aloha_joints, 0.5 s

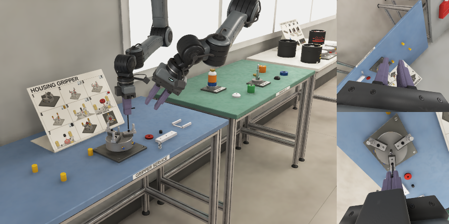R joints -13 0 2 100 3 -86 39, 350 -265 175, 0 -1 -100, -70 -72 0, 4. L joints 53 -10 12 26 -52 -66 -109, 650 -19 346, 5 -57 -82, 32 -77 55, 22. Torso joints 782. Base. Camera 1638 402 727, -87 -33 -36, -35 94 -1
[0.925, -0.180, 0.204, 0.450, -0.912, -1.143, -1.910, 0.24, -0.234, -0.008, 0.043, 1.744, 0.045, -1.508, 0.681, 0.05, 0.782, 0.000, 0.000, 0.000]

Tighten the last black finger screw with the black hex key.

[0.924, -0.180, 0.204, 0.451, -0.912, -1.144, -1.910, 0.24, -0.209, -0.001, 0.143, 1.720, -0.490, -1.506, -0.011, 0.04, 0.782, 0.000, 0.000, 0.000]
